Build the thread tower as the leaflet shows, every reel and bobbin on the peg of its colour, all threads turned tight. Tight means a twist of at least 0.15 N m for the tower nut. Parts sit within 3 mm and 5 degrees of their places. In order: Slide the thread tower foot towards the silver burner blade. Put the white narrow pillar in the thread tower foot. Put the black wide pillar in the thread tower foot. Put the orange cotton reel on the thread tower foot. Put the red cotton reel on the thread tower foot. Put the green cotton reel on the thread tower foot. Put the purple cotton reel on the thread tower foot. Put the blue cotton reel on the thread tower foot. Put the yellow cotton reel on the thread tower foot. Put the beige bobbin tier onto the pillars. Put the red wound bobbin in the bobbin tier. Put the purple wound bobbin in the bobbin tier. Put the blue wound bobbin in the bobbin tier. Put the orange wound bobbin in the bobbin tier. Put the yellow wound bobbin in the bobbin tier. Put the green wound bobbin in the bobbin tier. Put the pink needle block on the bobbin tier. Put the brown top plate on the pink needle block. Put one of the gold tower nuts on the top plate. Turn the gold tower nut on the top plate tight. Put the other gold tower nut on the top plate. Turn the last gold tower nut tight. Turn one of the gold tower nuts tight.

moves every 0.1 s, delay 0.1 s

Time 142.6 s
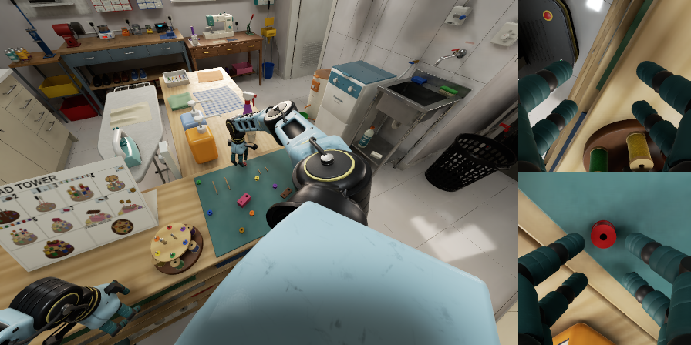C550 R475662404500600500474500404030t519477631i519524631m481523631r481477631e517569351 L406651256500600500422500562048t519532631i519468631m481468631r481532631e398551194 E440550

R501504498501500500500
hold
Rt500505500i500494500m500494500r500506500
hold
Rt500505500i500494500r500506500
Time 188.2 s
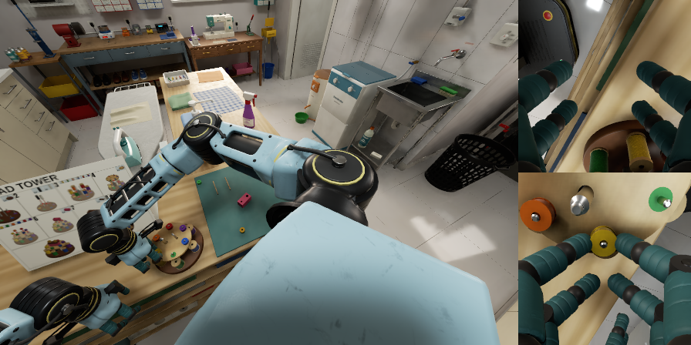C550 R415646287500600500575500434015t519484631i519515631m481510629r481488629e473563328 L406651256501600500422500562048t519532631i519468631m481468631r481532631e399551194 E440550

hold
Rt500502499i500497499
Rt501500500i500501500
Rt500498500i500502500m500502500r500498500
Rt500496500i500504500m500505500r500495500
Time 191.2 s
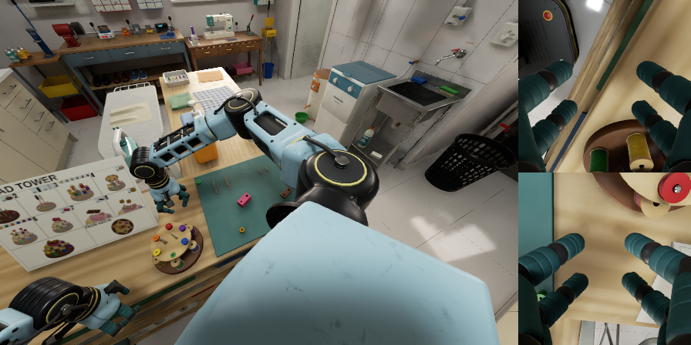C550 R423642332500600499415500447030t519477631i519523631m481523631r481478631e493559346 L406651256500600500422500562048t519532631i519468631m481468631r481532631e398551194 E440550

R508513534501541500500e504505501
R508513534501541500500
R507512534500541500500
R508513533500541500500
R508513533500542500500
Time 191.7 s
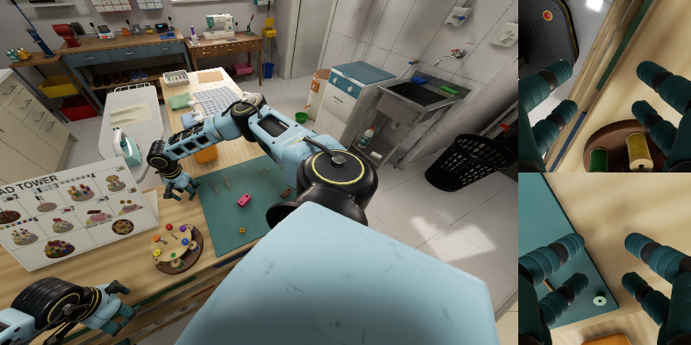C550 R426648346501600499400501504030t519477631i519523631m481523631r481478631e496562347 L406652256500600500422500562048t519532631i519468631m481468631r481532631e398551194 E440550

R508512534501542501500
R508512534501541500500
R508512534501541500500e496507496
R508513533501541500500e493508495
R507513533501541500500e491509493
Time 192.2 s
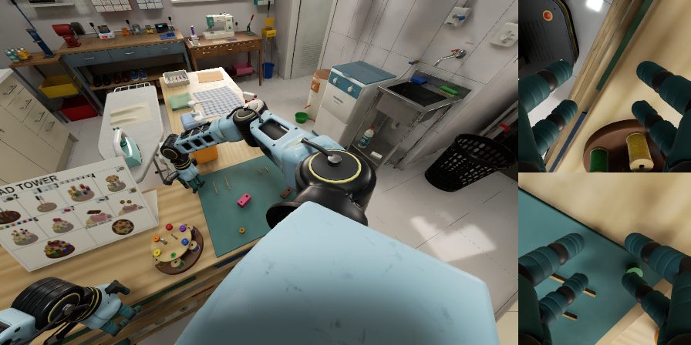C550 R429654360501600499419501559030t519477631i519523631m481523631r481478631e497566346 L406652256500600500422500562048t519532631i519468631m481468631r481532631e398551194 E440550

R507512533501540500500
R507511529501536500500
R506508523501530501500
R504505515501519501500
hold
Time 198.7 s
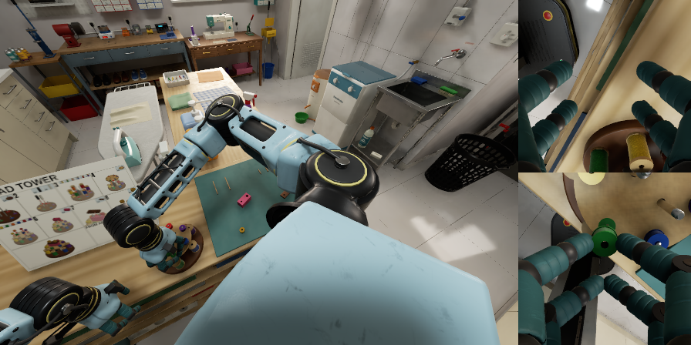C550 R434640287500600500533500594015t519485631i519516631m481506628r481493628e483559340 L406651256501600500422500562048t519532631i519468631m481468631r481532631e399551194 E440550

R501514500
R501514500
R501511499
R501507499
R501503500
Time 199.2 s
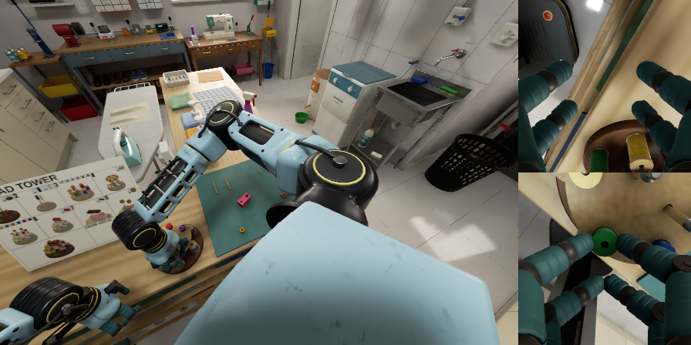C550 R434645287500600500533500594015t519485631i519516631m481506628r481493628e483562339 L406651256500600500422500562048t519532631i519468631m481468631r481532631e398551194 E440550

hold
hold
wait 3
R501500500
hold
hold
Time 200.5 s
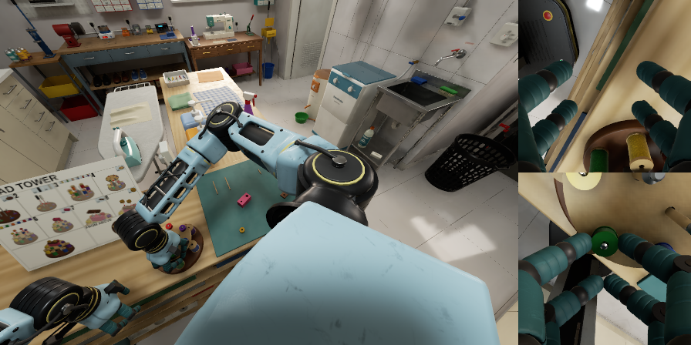C550 R434646287500600500533500594019t519483631i519518631m481507628r481491628e483563339 L406651256500600500422500562048t519532631i519468631m481468631r481532631e398551194 E440550

R501498500t500498500i500502500m500507502r500494502
R501489500t500492500i500512500m500516502r500486502
R503479501500499500500i500512500m500514502r500487502
R510471510500494500500i500507500
R519471521500487500500i500501500r500493501e525480520
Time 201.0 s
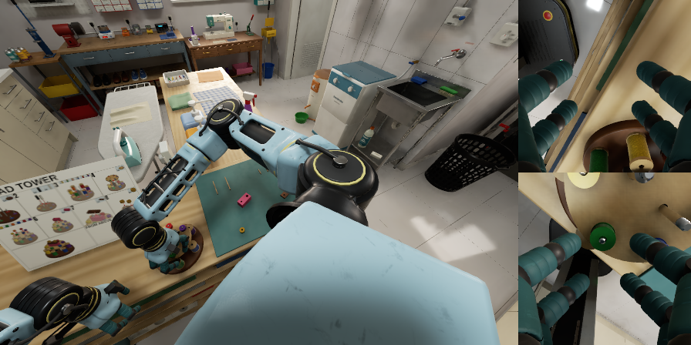C550 R435643288500600500532500595039t519474631i519529631m481523631r481477630e484561339 L406651256501600500422501562048t519532631i519468631m481468631r481532631e399551194 E440550

R530482536500480500500m500503500e537481525
R537496545500474500500m500502500
R542509550500471500500
R543515552500470499500
R544519552500469499500
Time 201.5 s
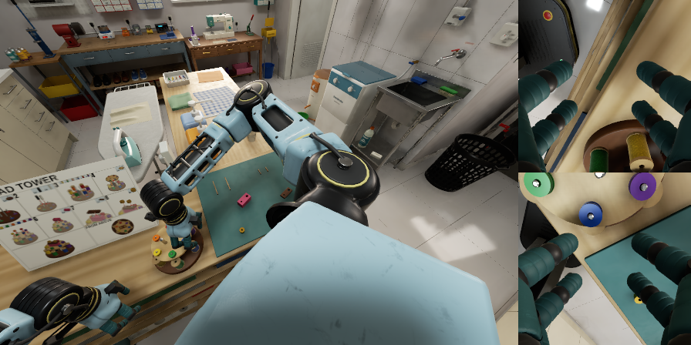C550 R447639303499600500502500600040t519472631i519528631m481527631r481472631e499555349 L406651256501600500422500562048t519532631i519468631m481468631r481532631e398551194 E440550

R543519551501469499500
R543519551501469500500e555497508
R543519551501470500500
R543519551500470500500
R542519550500470499500
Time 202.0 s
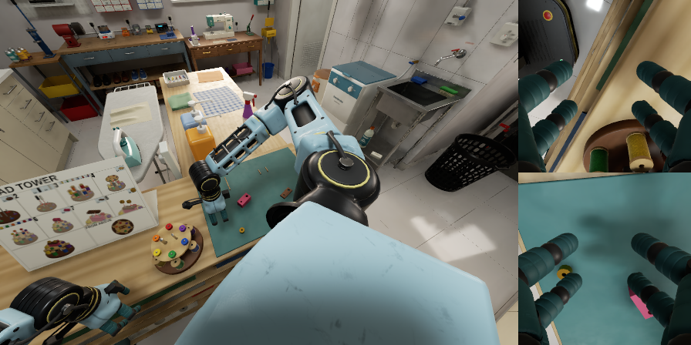C550 R464647325500600500460500591040t519472631i519528631m481528631r481472631e523555354 L406652256501600500422500562048t519532631i519468631m481468631r481532631e398551194 E440550

R542519551501469499500
R541518549501470500500
R535515541501475500500
R527511530501481500500
R516506517
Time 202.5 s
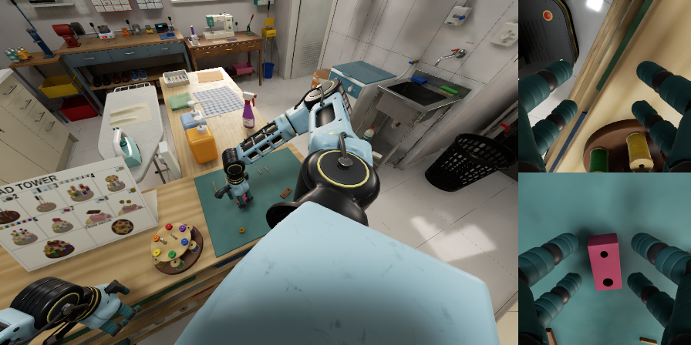C550 R480654345500600499427500568040t519472631i519528631m481528631r481472631e542556352 L406652256500600500422500562048t519532631i519468631m481468631r481532631e398551194 E440550

hold
hold
hold
hold
R500499499500499500500
hold
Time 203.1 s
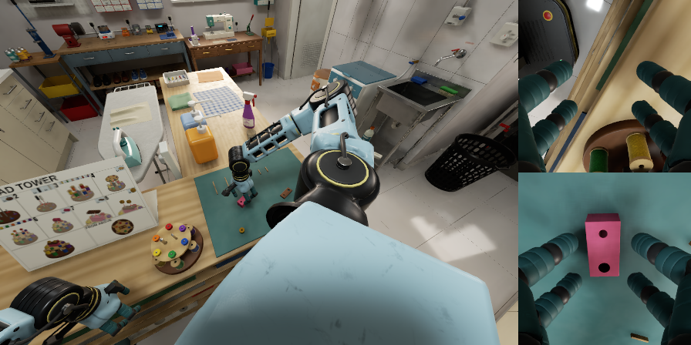C550 R482656348500600500423500563040t519472631i519528631m481528631r481472631e545556351 L406652256500600500422501562048t519532631i519468631m481468631r481532631e398551194 E440550

hold
hold
R500503498
R500508497501499500500
R501515497
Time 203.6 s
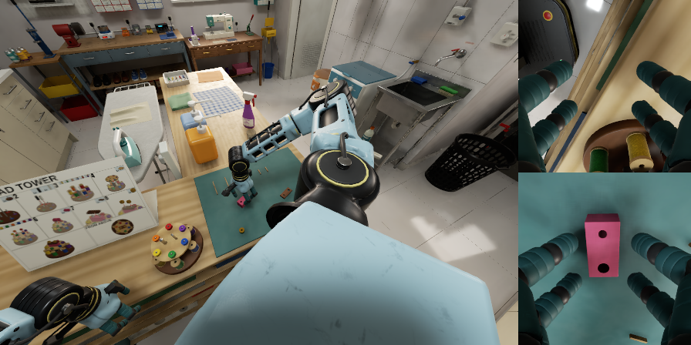C550 R482656348500600500422500563040t519472631i519528631m481528631r481472631e545556351 L406652256500600500422500562048t519532631i519468631m481468631r481532631e398551194 E440550

R501520498e489509502
R501519498e489509502
R500515499e493508501
R500508499500500500500
hold
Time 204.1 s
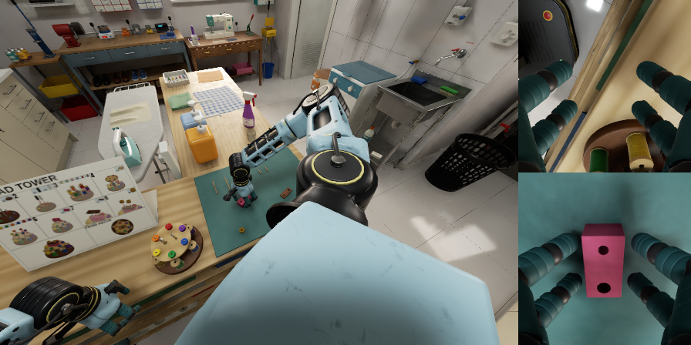C550 R482663348500600500422500562040t519472631i519528631m481528631r481472631e541559352 L406651256500600500422500562048t519532631i519468631m481468631r481532631e398551194 E440550

hold
Rt500505500i500495500m500495500r500505500
hold
Rt500505500i500495500r500505500
Rt500505500i500495500m500496500r500505500
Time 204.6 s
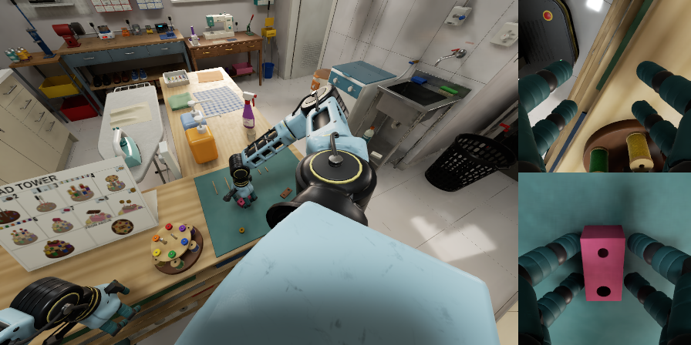C550 R482664348500600500422500562032t519476631i519524631m481524631r481476631e541559352 L406651256500600500422500562048t519532631i519468631m481468631r481532631e398551194 E440550

Ri500495500m500496500r500505500
Rt500501500i500499500m500499500r500501500
Rt500506498i500490497m500490497r500510497
Rt500512495i500480492m500481493r500519492
Rt500517493i500474489m500475489r500526489
hold
Rt500515494r500524490
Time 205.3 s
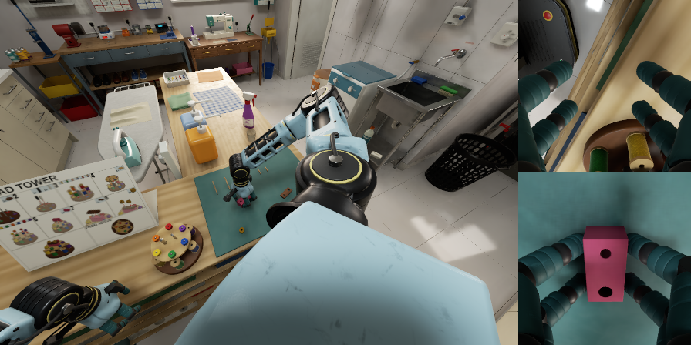C550 R482664348500600500422500562024t519481630i519521631m481521630r481480630e541559352 L406651256500600500422500562048t519532631i519468631m481468631r481532631e398551194 E440550

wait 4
R500499498
hold
hold
hold
R497490498500498500500
R492481497500494500500
R477475496500483500500
R463474495500472500500
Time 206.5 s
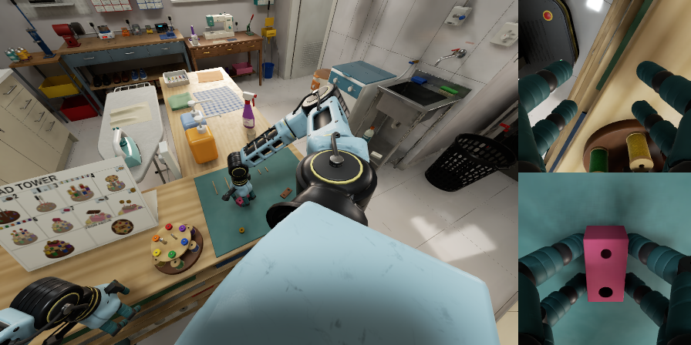C550 R481660348500600500419500559024t519481630i519521631m481521630r481480630e541559352 L406651256500600500422500562048t519532631i519468631m481468631r481532631e398551194 E440550

R453477493500465500500
R450480491500461500500
R453482487500460500500e458496504
R456482483500460501500
R462482480500460501500
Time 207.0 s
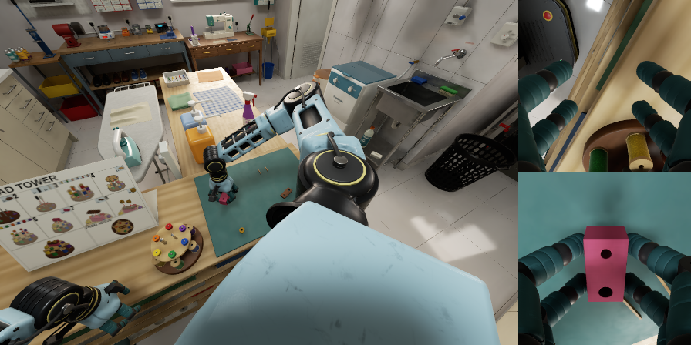C550 R462652344500600500401500512024t519481630i519521631m481521630r481480630e529558354 L406652256500600500422501562048t519532631i519468631m481468631r481532631e398551194 E440550

R465482478500460501500
R468482476500460500500
R470483474500460500500
R472483472500460500500
R474483471500460501500e468493494
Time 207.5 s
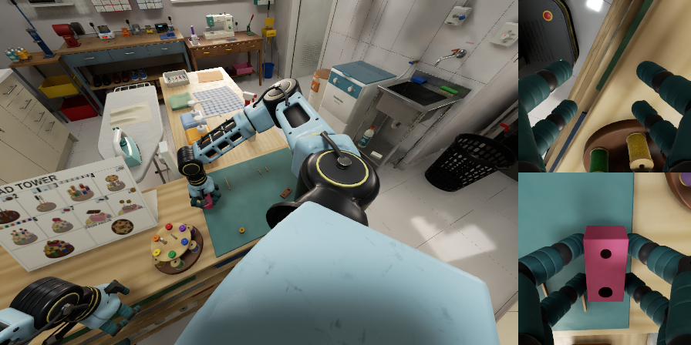C550 R448645336500600500410500457024t519481630i519521631m481521630r481480630e516556354 L406651256500600500422500562048t519532631i519468631m481468631r481532631e398551194 E440550

R475483469500460501500
R477483468500460500500
R478483468500460500500
R479483467500460500500t499514495i500475489m500476490
R480483466500460500500
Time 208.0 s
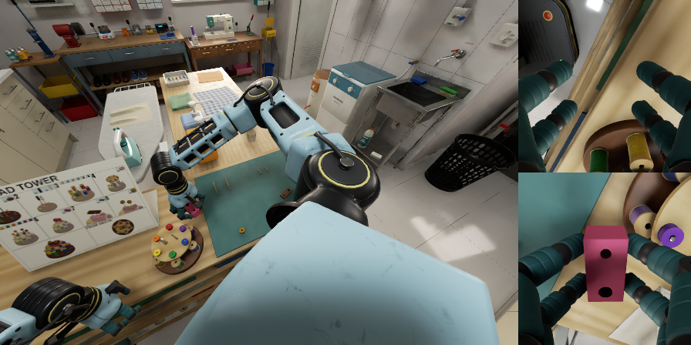C550 R438639323500600500448500415024t519481630i519521631m481521630r481480630e504554351 L406652256500600500422500562048t519532631i519468631m481468631r481532631e398552194 E440550

R480483465500460500500
R481483465500460500500e472494488
R481484465500460501500e472493486
R481486466500460501500e471494484
R482489467499461500500
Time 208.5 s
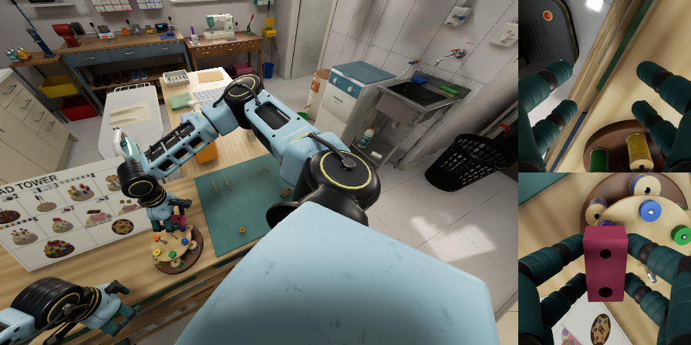C550 R430632309500600500502500400024t518481630i519521631m481521630r481480630e493552347 L406652256500600500422500562048t519532631i519468631m481468631r481532631e398551194 E440550

R485496471499466500500
R489502477500474500500
R494504486500484501500
hold
hold
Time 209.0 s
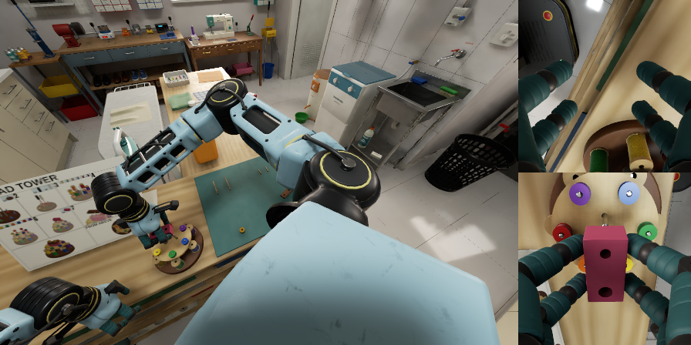C550 R424631300500600500541500409024t518481630i519521631m481521630r481480630e485551341 L406651256501600500422500562048t519532631i519468631m481468631r481532631e399551194 E440550

R501500499
R501500499500500500500
hold
hold
R503503501
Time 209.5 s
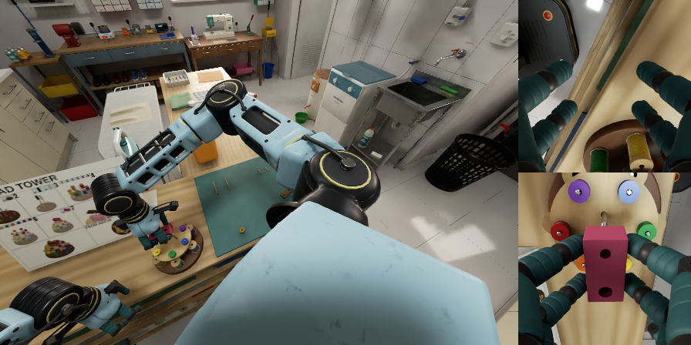C550 R424631300500600500542500409024t518481630i519521631m481521630r481480630e484552341 L406651256500600500422500562048t519532631i519468631m481468631r481532631e398551194 E440550

R504507502501501499500
R504510502
R503511501
R501513499500500500500
R501517499
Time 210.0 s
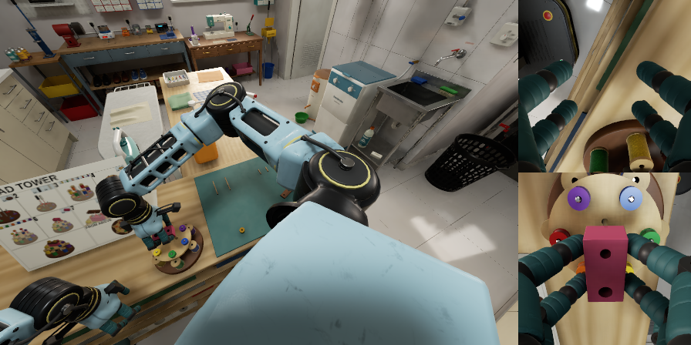C550 R425635300501600500541500409024t518481630i519521631m481521630r481480630e484553341 L406651256500600500422500562048t519532631i519468631m481468631r481532631e398551194 E440550

R501523499
R501526500
R502523500e495511495
R501517500e496507496
Re498503498
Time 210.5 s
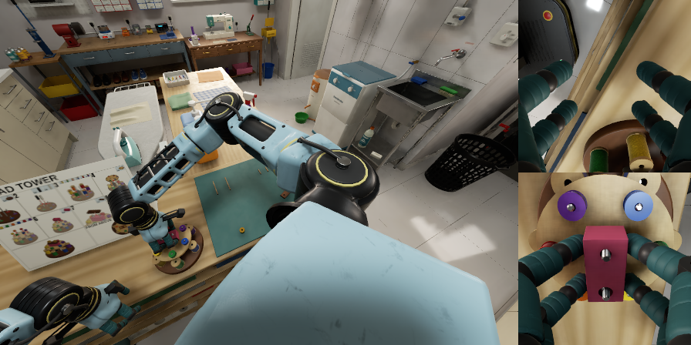C550 R425644300501600500542500409024t518481630i519521631m481521630r481480630e483558339 L406651256500600500422500562048t519532631i519468631m481468631r481532631e399551194 E440550

R501504499
hold
hold
Rt501514495i499475489m499475489r499523490
hold
R501500500
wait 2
R502500500t500507498i499487496m499487496r499512496
Rt499500500i500499500m500501500r500501500
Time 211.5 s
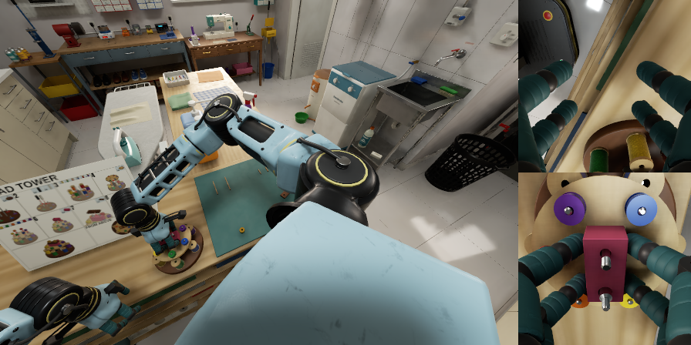C550 R425645300500600500542500409024t519481630i519521631m481520630r481480630e483558339 L406651256500600500422500562048t519532631i519468631m481468631r481532631e398551194 E440550

Rt500498500i500502500m500502500r500498500
R501500500t500496500i500504500m500504500r500496500
Ri500504500m500503500
R501498500
R501488499t500498500m500502500r500497500
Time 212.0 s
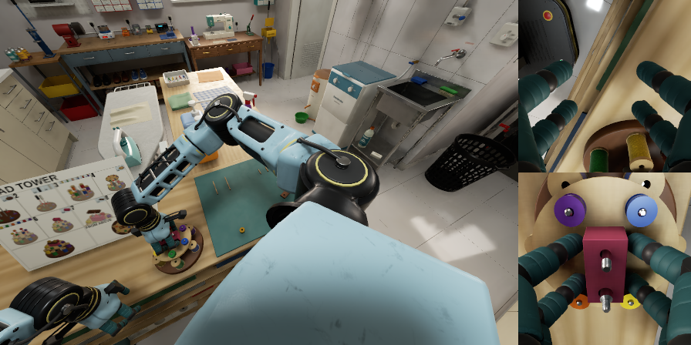C550 R425646300501600500542500409032t519477630i519525631m481524630r481477631e483558339 L406651256501600500422500562048t519532631i519468631m481468631r481532631e399551194 E440550

R501476499m500501500r500499500
R501461499r500499500
R501450500e506476506
R503442501500501500500e508472506
R506442504500505500500e511472507
